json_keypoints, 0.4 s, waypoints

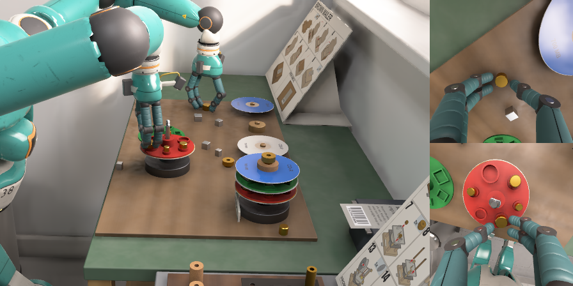R 376 131 89, 3 -1 -100, 45 -89 2, 23, tips 0 -21 145, 12 20 147, -12 17 146. L 467 508 27, 0 -1 -100, 88 -48 0, 28, tips 0 23 145, 12 -22 147, -12 -22 147. Base. Camera 571 -882 567, -5 90 -43, 100 7 5
{"right": {"points": [372.9, 132.0, 208.6, 366.9, 149.8, 88.2, 386.1, 111.9, 89.1], "thumb": [0.0, -20.8, 145.4], "index": [11.5, 20.3, 147.1], "middle": [-11.5, 17.4, 145.6]}, "left": {"points": [467.7, 508.8, 146.7, 488.3, 496.5, 26.7, 446.1, 519.7, 26.7], "thumb": [0.0, 23.2, 145.2], "index": [11.5, -22.2, 147.0], "middle": [-11.5, -22.0, 146.8]}, "base": [0.0, 0.0, 0.000]}

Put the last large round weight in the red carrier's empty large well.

{"right": {"points": [372.9, 131.9, 236.7, 366.6, 150.5, 116.3, 386.5, 111.2, 117.3], "thumb": [0.0, -21.1, 145.3], "index": [11.5, 20.1, 146.9], "middle": [-11.5, 19.8, 146.4]}, "left": {"points": [467.5, 508.8, 146.7, 488.2, 496.7, 26.7, 446.1, 519.8, 26.7], "thumb": [0.0, 23.3, 145.2], "index": [11.5, -22.3, 147.0], "middle": [-11.5, -21.6, 146.7]}, "base": [-0.1, 0.1, 0.000]}
